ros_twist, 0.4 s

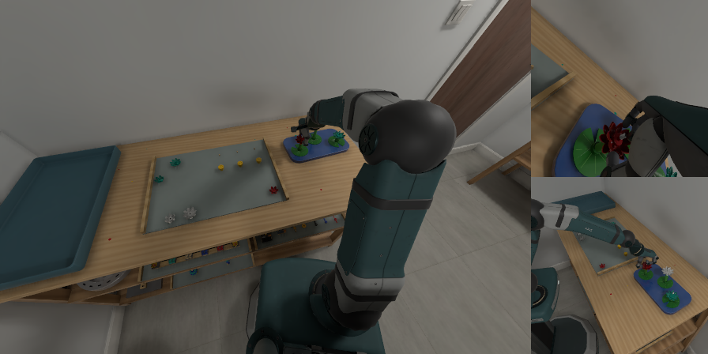R 640 80 86, 1 -5 -100, 98 18 0, 28, tips 16 17 107, 16 77 107, 6 43 73. Camera 14 181 615, 60 6 -80, 10 -99 0

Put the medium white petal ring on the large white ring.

twist: {linear: {x: -0.016, y: 0.018, z: 0.105}, angular: {x: 0.00, y: 0.00, z: 0.04}}
gripper: {position: 0.028}
thumb: {thumb_x: 0.000, thumb_y: 0.000, thumb_z: 0.000}
index: {index_x: 0.000, index_y: 0.000, index_z: 0.000}
middle: {middle_x: 0.000, middle_y: -0.001, middle_z: 0.003}
